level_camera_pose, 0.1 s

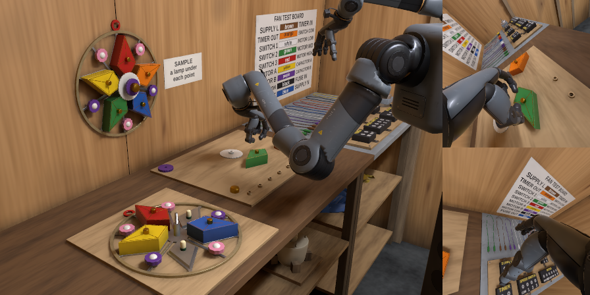R 383 243 1569, 0 100 0, -30 0 95, 96, tips 17 -13 122, 29 106 123, 6 107 125, -18 107 121. L 116 494 1334, 0 100 -1, -56 -1 -83, 12, tips 17 -26 108, 26 -66 109, 6 -44 75, -13 -40 67. Base. Camera 586, 0 36 93, 100 0 0
R596561642500600500470500595096t500500500i500500500m500500500r500500500 L529624584500600499444499417012t500500500i500500500m500500500r500500500 B500500500

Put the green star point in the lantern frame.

L530628587500600500441500420012m500500499r500499499
